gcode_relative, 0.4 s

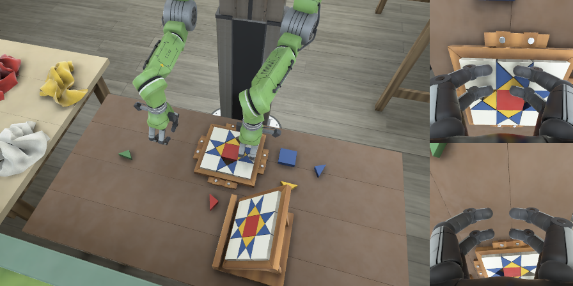R 442 -180 63, 0 0 -100, -100 9 0, 22, tips 19 -19 131, 18 19 130, -18 19 131, -18 -19 131. L 410 112 32, 0 0 -100, 100 0 0, 29, tips 18 24 132, 18 -21 131, -18 -20 131, -18 21 131. Base. Camera 950 181 914, -51 -18 -84, -27 96 -4

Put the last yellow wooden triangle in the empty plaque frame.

T1 G91 G1 X0.0 Y0.0 Z0.0 A0.0 B0.0 C0.0 S22.8
T2 G91 G1 X40.3 Y66.7 Z16.6 A0.1 B-0.1 C-0.5 S40.9
T2 M100 (index) 0.0 -1.3 0.0
T2 M100 (middle) 0.0 -1.7 0.0
T2 M100 (ring) 0.0 1.3 -0.5
